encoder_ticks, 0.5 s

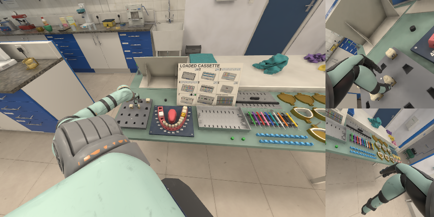R joints 36 -12 18 130 59 -164 57, 439 -224 1041, 0 0 -100, 100 0 0, 81, tips 13 -10 103, 18 89 104, 3 90 105. L joints -24 55 23 94 56 -62 53, 281 658 849, 0 0 -100, -70 -72 0, 21, tips 12 -16 105, 12 -63 105, 5 -37 62. Torso joints 301. Base. Head 52 45. Camera 78 66 1429, 39 55 -74, 78 -62 -5
2453,1908,2255,3533,2722,179,2694,81,13,-10,103,18,89,104,3,90,105,1770,2670,2309,3114,2683,1344,2655,21,12,-16,105,12,-63,105,5,-37,62,301,0,0,2048,2634,2559

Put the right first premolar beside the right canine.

2453,1908,2255,3533,2722,178,2694,81,13,-10,103,18,89,104,3,90,105,1793,2646,2280,3080,2644,1374,2642,21,13,-17,105,12,-62,105,5,-37,62,301,0,0,2048,2633,2559
